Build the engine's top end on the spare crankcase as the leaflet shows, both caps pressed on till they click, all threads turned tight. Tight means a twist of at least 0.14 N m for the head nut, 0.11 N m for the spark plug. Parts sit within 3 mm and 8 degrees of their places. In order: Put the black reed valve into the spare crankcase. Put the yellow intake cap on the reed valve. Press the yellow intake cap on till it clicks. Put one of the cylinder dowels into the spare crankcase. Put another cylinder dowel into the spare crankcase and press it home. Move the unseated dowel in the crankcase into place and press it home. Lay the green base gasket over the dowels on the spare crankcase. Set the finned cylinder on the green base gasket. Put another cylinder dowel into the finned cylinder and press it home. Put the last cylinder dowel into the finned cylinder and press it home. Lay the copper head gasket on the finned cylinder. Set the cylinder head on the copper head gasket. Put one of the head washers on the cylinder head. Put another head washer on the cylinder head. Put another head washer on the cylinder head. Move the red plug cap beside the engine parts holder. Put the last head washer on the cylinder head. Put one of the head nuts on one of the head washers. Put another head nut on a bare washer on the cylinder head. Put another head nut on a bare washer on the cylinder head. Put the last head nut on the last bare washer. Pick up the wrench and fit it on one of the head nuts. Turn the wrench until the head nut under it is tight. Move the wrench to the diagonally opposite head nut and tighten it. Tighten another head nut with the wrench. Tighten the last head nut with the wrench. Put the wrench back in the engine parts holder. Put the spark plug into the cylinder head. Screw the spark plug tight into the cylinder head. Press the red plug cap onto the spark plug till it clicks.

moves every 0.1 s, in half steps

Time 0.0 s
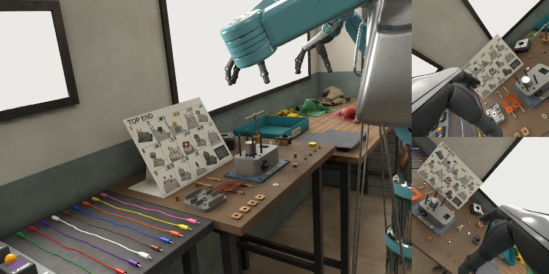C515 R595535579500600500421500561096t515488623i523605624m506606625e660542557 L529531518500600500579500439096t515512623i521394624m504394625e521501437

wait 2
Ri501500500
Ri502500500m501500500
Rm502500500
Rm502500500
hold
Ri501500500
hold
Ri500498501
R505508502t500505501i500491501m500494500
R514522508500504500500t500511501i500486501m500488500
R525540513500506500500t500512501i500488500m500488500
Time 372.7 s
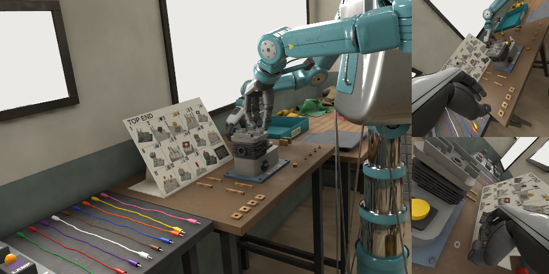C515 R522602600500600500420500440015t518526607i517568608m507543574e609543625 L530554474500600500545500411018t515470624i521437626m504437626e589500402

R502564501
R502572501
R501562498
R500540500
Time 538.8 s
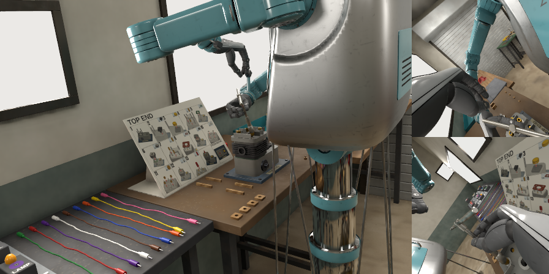C515 R526559550524505403407530479004t515537624i521556625m505557624e599515604 L528528554528594520425534444004t515463624i524444626m506444625e467496467

Rt502516494i499489496
Rt502517494m500494498
Rm500493497
Rt502516494
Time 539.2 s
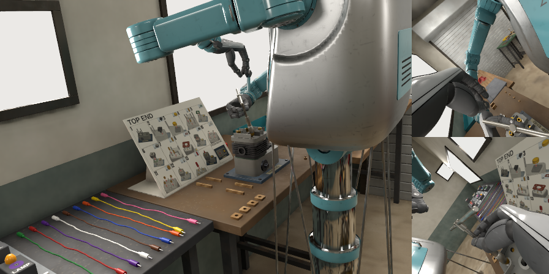C515 R526559550524505403407530479004t515538624i521556625m504557625e599515604 L528528554528594520425534444004t515463624i524444626m506444625e467496467

R502500501499500502500t502515495m500494497
R505500504498500505500t502514495i500490496
R508500506493500510500t502513496
R510498507492500514500i500491497m501495498
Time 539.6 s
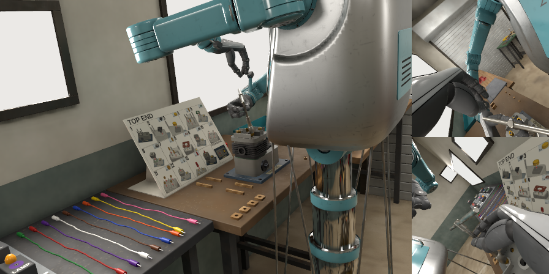C515 R527559551524504403406526478004t515537624i521556625m504557625e600516603 L527528554528594520425534444004t515463624i524444626m506444625e467496467

R511498505491500516500t502512496
R513498506491500516500i499492497
R513498506491500516500t501511496m500496498
R510498507491500516500t501510497i499493497
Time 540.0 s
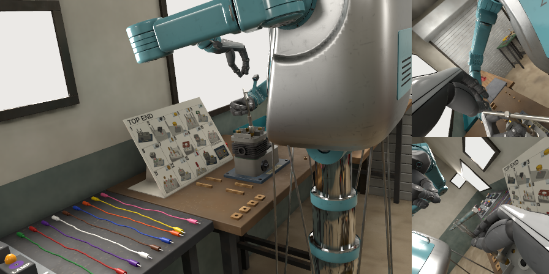C515 R530559553523500403403512477004t515537624i521556625m505557625e602520602 L528528554528594520425534444004t515463624i524444626m506444625e467496467

R510500507493500516500
R511502505491500516500t502511496
R507502503493500512500t502513496i499492497
R504500500497500507500t502514495m500496498
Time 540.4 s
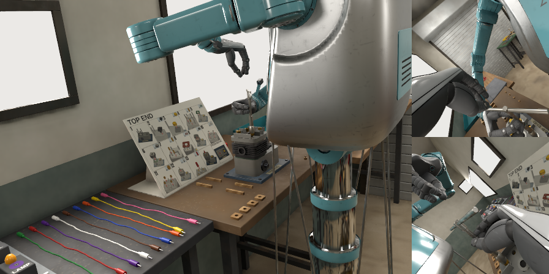C515 R531559554523497403403501477004t515537624i521556625m505557625e602523600 L528528554528594520425534444004t515463624i524444626m506444625e467496467

R500500500498500504500t502516495i499490496m500495498
R500500500
hold
Rt502515495
Rt502513495i500491497
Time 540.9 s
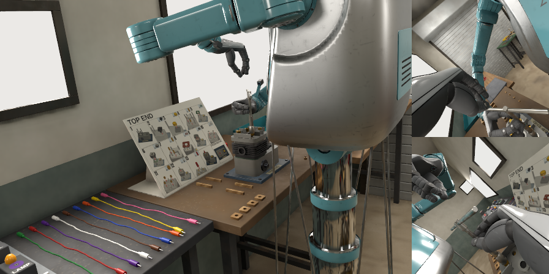C515 R532559553523497403403500477004t515537625i520556625m504557625e602523600 L528528554528594520425534444004t515463624i524444626m506444625e467496467

Rt502511496i500493497m500496498
R500506500t502510497
R500512500t501508498i500495498m500497499 L497502501
R501510498t500503500i500498500m500499500 L491510505
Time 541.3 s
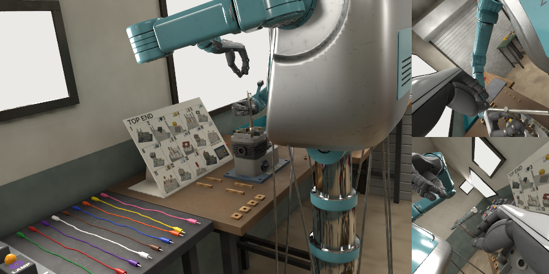C515 R532561554523497403403500477005t515537625i520556625m504557625e601524599 L527528554528594520425534444004t515463624i524444626m506444625e467496467

Rt500500499i500501500m500501500 L481520509
Rt500499500i500501500m500501500 L470532513
R500500500t501499500i500502500m500502500 L464542517
R499504502504500502500t501498500i500503500m500503500 L469546515
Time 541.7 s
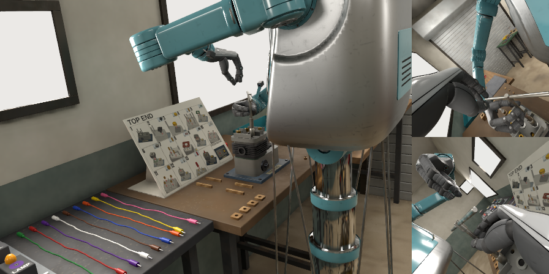C515 R532561553523497403403500477008t515535625i520558625m504559625e601524599 L521535557528594520425534444004t515463624i524444626m506444625e468500468

R499508502505500502500t501494500i500506500m500506500 L481544509
R500508500t500492500i500507500m500507500 L492538503
R500504500502500501500t500494500 L498530499
Ri501503500 L500516500
